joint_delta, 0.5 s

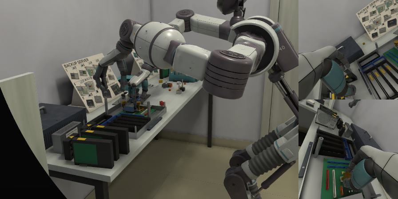R joints 137 25 -115 115 62 -35 48, 631 146 853, 3 5 -100, 51 86 6, 9, tips 20 36 154, 24 77 156, 9 55 88. L joints 143 94 -95 127 77 -71 35, 591 459 1016, 1 0 -100, -100 1 -1, 63, tips 22 -17 153, 30 -99 154, 6 -100 154. Torso joints 340. Base. Camera -33 1528 1325, 38 -88 -29, -92 -39 -4

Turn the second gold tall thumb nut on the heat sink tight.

R501500500500501499500498t484503500i516497500m500500499 Lt500500500i500501500m500500500 B500500500
